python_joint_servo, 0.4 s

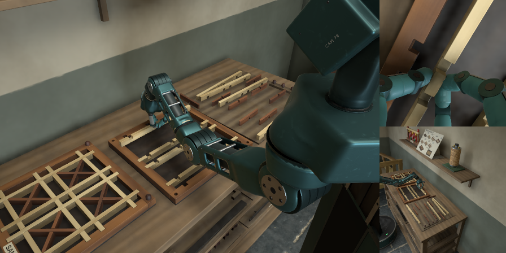R joints 59 59 59 0 -75 164, 391 -564 48, -12 -15 -98, -68 73 -3, 7, tips 0 -22 151, 6 3 148, -6 3 148. Torso joints 491. Base. Camera 284 389 745, -1 -80 -60, -100 2 0
arm.servo_j([1.025, 1.031, 1.031, -0.007, -1.311, 2.868])
arm.gripper.move(0.007)
arm.move_thumb(0.000, -0.022, 0.151)
arm.move_index(0.006, 0.003, 0.148)
arm.move_middle(-0.006, 0.003, 0.148)
torso.move(0.491)
base.move(0.000, 0.000, 0.000)

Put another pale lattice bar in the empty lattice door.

arm.servo_j([1.025, 1.023, 1.034, -0.006, -1.306, 2.868])
arm.gripper.move(0.006)
arm.move_thumb(0.000, 0.000, 0.140)
arm.move_index(-0.014, -0.009, 0.133)
arm.move_middle(0.014, -0.009, 0.132)
